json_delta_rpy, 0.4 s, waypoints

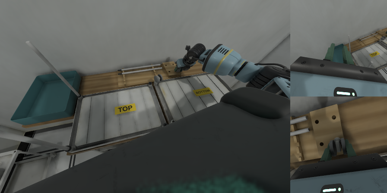R 603 -489 56, 46 -8 -89, -18 -98 0, 38. L 398 408 557, 87 -37 -34, -49 -75 -43, 26. Base. Head -23 54. Camera 161 -29 524, 54 -23 -81, -39 -92 0

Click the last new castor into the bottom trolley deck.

{"right": {"position": {"x": -2.0, "y": 13.6, "z": 37.9}, "rotation": {"roll": 0.0, "pitch": 0.1, "yaw": 0.2}, "grip": 0.26}, "left": {"position": {"x": 0.0, "y": -0.3, "z": 0.5}, "rotation": {"roll": -0.2, "pitch": -0.1, "yaw": -0.2}}, "base": {"forward": -0.1, "left": -0.3, "turn_left": 0.0}}
